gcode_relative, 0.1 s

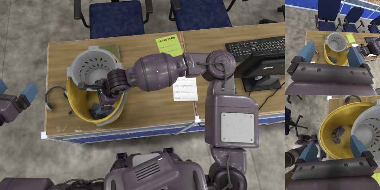R 469 184 1129, -9 56 -82, 99 16 1, 94. L 461 383 1352, 85 -26 -46, -24 -96 10, 94. Camera 235 33 1902, 29 -4 -96, -11 -99 1

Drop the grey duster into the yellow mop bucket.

T1 G91 G1 X2.8 Y-14.8 Z11.5
